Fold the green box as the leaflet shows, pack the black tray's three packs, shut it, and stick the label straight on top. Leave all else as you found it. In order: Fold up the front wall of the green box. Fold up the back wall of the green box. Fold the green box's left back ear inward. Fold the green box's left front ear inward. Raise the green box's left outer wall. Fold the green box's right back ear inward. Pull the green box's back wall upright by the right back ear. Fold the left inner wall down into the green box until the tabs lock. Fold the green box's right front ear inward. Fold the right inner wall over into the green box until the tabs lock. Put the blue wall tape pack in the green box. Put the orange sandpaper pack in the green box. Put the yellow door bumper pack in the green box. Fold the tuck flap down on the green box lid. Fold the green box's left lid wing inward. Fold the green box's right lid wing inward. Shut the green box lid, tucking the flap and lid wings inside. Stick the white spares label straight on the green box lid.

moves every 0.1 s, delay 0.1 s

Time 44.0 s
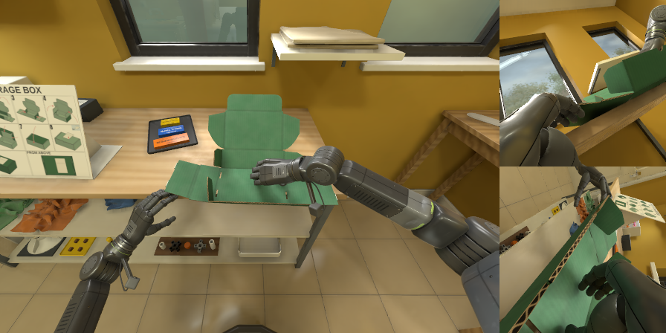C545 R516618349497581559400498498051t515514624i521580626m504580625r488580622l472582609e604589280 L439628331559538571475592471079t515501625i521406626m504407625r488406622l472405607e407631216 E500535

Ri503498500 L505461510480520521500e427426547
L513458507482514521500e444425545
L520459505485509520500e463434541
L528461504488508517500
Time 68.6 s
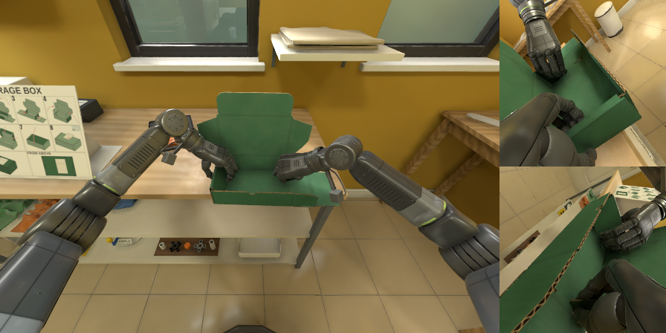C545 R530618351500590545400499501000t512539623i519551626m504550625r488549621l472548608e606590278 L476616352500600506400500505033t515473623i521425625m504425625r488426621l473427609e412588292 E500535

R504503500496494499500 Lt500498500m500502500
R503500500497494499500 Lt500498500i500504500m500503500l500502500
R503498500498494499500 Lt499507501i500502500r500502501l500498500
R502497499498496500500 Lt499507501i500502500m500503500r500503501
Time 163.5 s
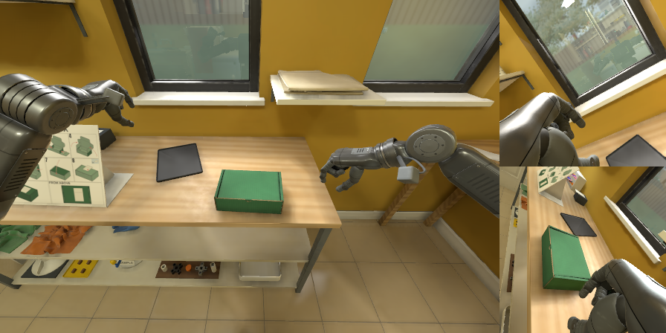C541 R559595341486598510420483557017t515524625i515569625m506543574r490540566l479539560e627575263 L419556370503581558513557419028t515482624i515424626m506456575r490460566l479461559e380580275 E500535

B500501500
B500505499
B499510497
B498515496
B498521495
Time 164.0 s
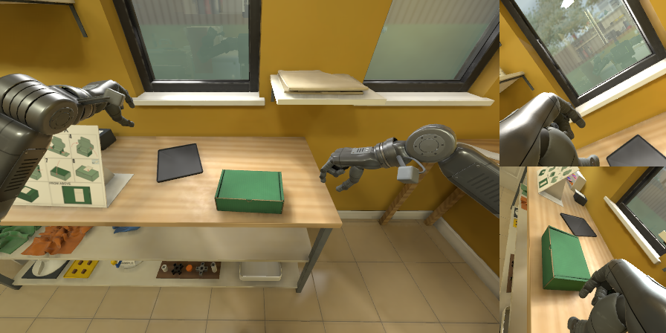C541 R558595341486598510420483557017t515524625i515569625m506543574r490540566l479539560e626575262 L419555370502581558513557419028t515482624i515424626m506456575r490460566l479461559e379580275 E500535

B498526494
B497531492
B497536490
B496541489
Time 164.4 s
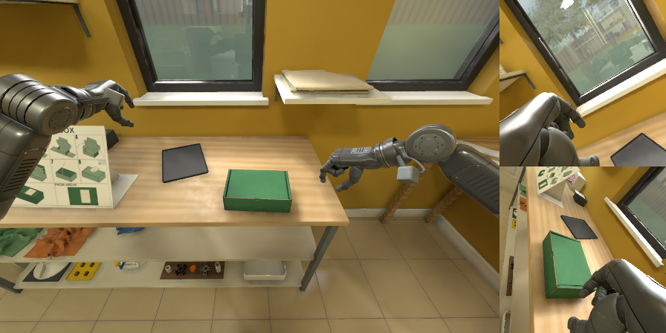C541 R558595341486598510420483557017t515524625i515569625m506543574r490540566l479539560e625575262 L419556370503581558513557419028t515482624i515424626m506456575r490460566l479461559e378580275 E500535

B496545488
B495549487
B496553486
B495557485
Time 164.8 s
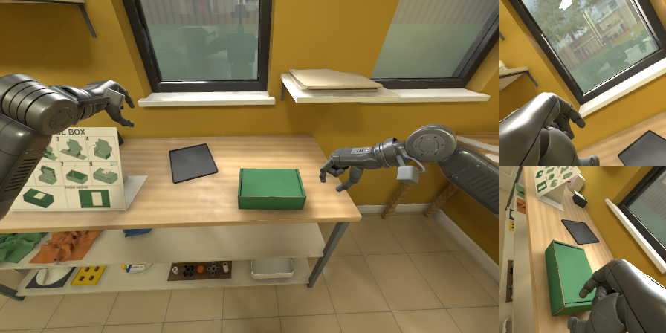C541 R558595341486598510420483557017t515524625i515569625m506543574r490540566l479539560e627575263 L419555370503581558513557419028t515482624i515424626m506456575r490460566l479461559e380580275 E500535

B495560485
B495563484
B495566483
B494569482
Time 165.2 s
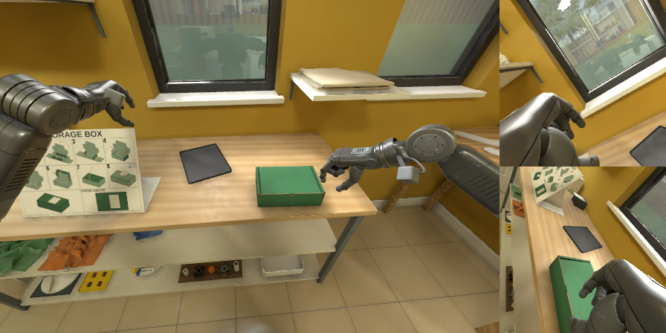C541 R558595341486598510420483557017t515524625i515569625m506543574r490540566l479539560e627575263 L419556370503581558513557419028t515482624i515424626m506456575r490460566l479461559e380580275 E500535

B494571481
B494572481
B494574481
B494575481
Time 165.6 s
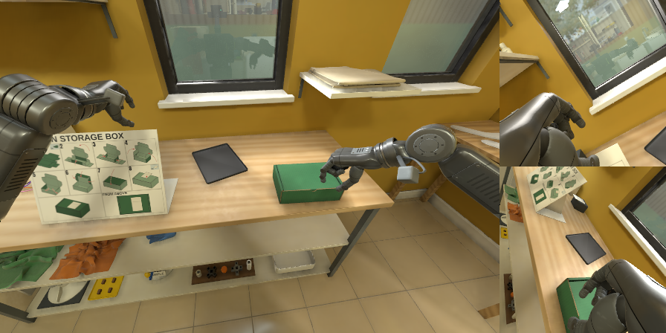C541 R558595341486598510420483557017t515524625i515569625m506543574r490540566l479539560e623575262 L419555370503581558513557419028t515482624i515424626m506456575r490460566l479461559e377580275 E500535

B494574480
L500499499 B494574480
B494574481
B494574481
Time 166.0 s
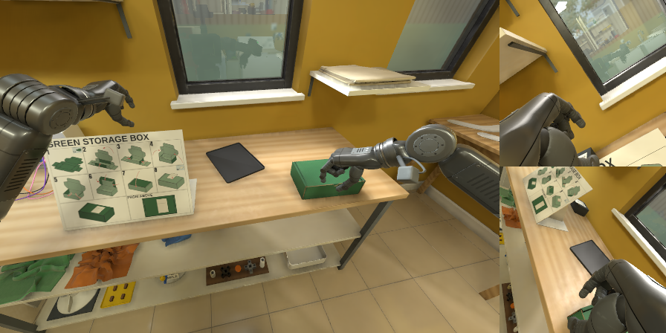C541 R559595341486598510420483557017t515524625i515569625m506543574r490540566l479539560e624575262 L419556370503581558513557419028t515482624i515424626m506456575r490460566l479461559e377580275 E500535

B494572481
B494571481
B494569482
B495567483
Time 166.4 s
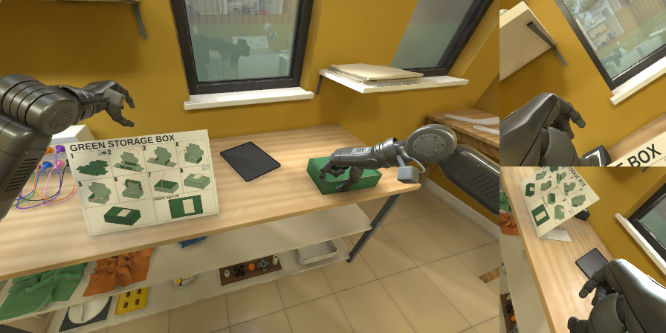C541 R559595341486599510420483557017t515524625i515569625m506543574r490540566l479539560e628575263 L419556370503581558513557419028t515482624i515424626m506456575r490460566l479461559e381580275 E500535

B495564483
B495561484
B495558485
B495554486
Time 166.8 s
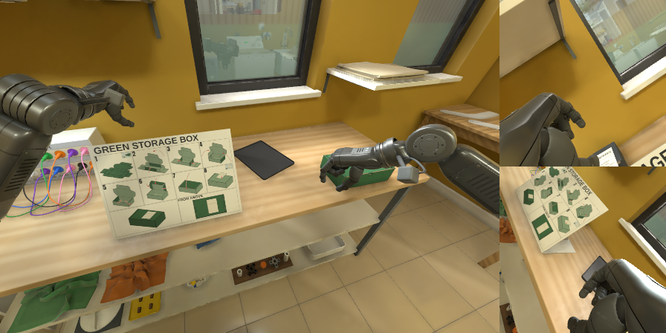C541 R559595341486599510420483557017t515524625i515569625m506543574r490540566l479539560e628575263 L419556370503581558513557419028t515482624i515424626m506456575r490460566l479461559e381580275 E500535

B496550487
B496547488
B496543489
B497537490
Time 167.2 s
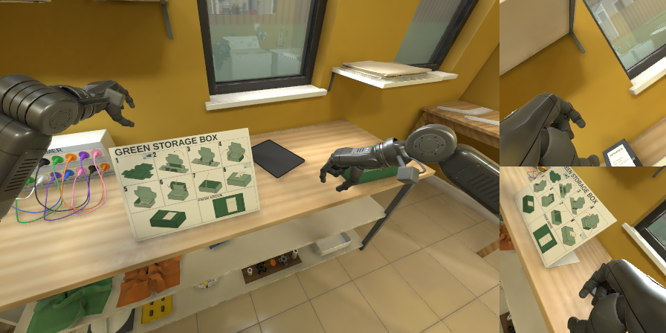C541 R559595341486599510420483557017t515524625i515569625m506543574r490540566l479539560e626575262 L419556370503581558513557419028t515482624i515424626m506456575r490460566l479461559e379580275 E500535

B497532492
B498527493
B498522494
B498517495
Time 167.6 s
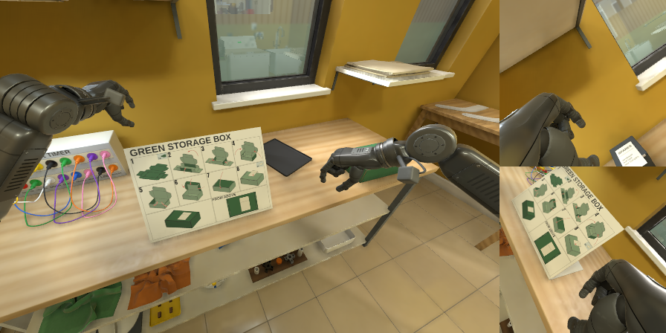C541 R559595341486599510420483557017t515524625i515569625m506543574r490540566l479539560e627575263 L419556370503581558513557419028t515482624i515424626m506456575r490460566l479461559e380580275 E500535

B498512497
B499506498
hold
hold
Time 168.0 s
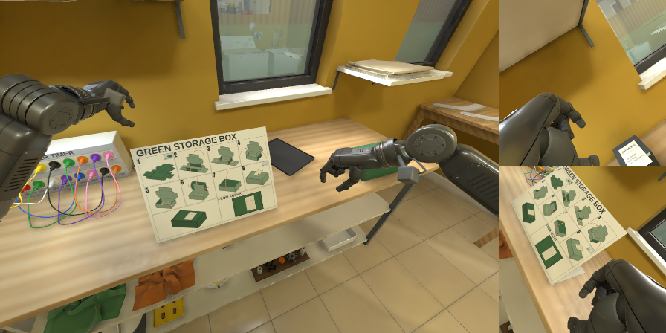C541 R559595341486599510420483557017t515524625i515569625m506543574r490540566l479539560e628575263 L419556370503581558513557419028t515482624i515424626m506456575r490460566l479461559e381580275 E500535

hold
hold
hold
L488513504504505498500
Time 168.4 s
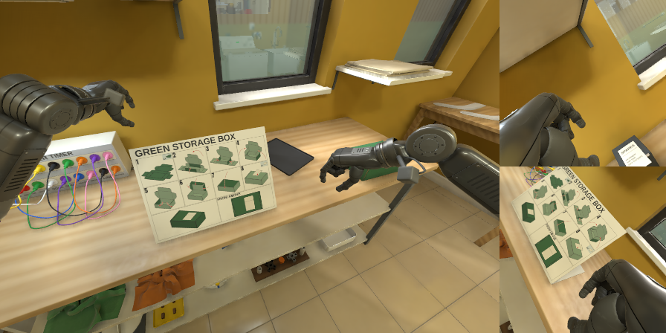C541 R558595341486598510420483557017t515524625i515569625m506543574r490540566l479539560e627575263 L419556370503581558513557419028t515482624i515424626m506456575r490460566l479461559e380580275 E500535

L479528511507511496500
L471539515509514494500
L472537515510514494500
L474536514509513494500
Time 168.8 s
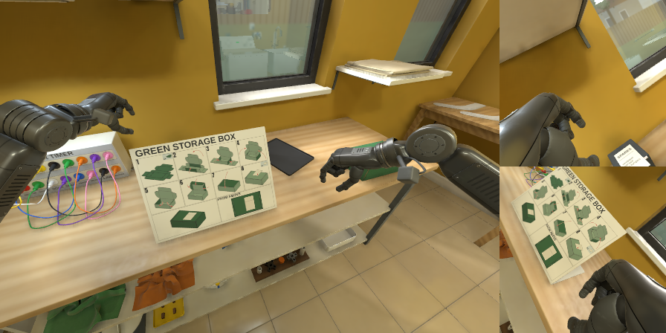C541 R559595341486598510420483557017t515524625i515569625m506543574r490540566l479539560e627575263 L412567375516575564505564423028t515482624i515424626m506456575r490460566l479461559e375586262 E500535

L476533513509512494500
L478529512508510495500
L480525511507509496500e504511499
L482522511507508496500e516528509
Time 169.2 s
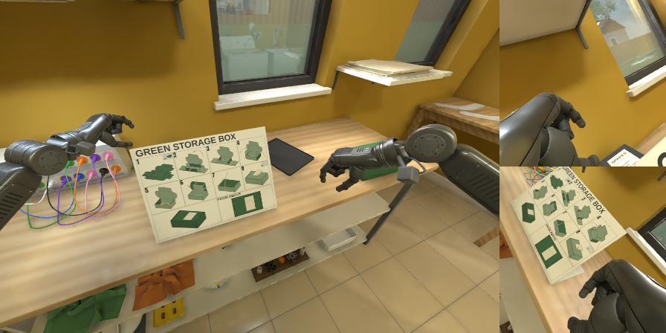C541 R559595341486598510420483557017t515524625i515569625m506543574r490540566l479539560e627575263 L403580380531567568498572430028t515482624i515424626m506456575r490460566l479461559e373587258 E500535

L488526514506507497500e527540517
L494528518505505498500
L501529522504503499500
L504527524503501500500
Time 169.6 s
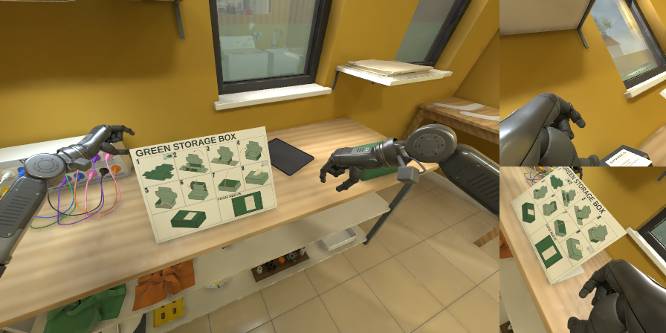C541 R559595341486599510420483557017t515524625i515569625m506543574r490540566l479539560e628575263 L398590387540560569496577436028t515482624i515424626m506456575r490460566l479461559e385601266 E500535

L507526524503499501500
L506525523
L507526523502499501500
L506525523502499500500
